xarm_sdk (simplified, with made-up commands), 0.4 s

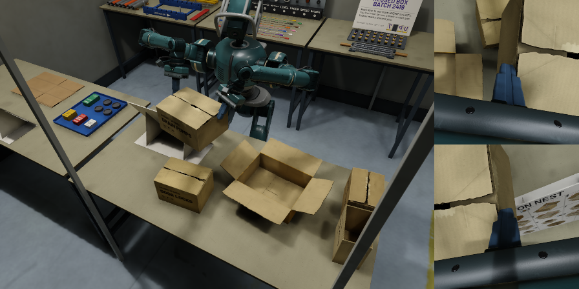R 472 -129 404, 43 8 -90, -20 -96 -18, 0. L 539 128 400, 36 -32 -87, -37 -91 19, 0. Base. Camera 1412 570 1170, -64 -34 -69, -43 90 -4
right.set_servo_cartesian([472.2, -129.0, 403.5, -168.8, -23.2, -16.5])
right.set_gripper_position(0)
left.set_servo_cartesian([539.4, 127.6, 399.7, 168.0, -26.6, -16.8])
left.set_gripper_position(0)
base.move(0.0, 0.0, 0.0)

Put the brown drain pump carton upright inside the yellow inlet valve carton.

right.set_servo_cartesian([472.5, -121.0, 404.4, -167.2, -23.3, -16.1])
right.set_gripper_position(3)
left.set_servo_cartesian([535.7, 117.9, 400.5, 166.7, -26.8, -17.3])
left.set_gripper_position(2)
base.move(0.0, 17.3, 0.3)
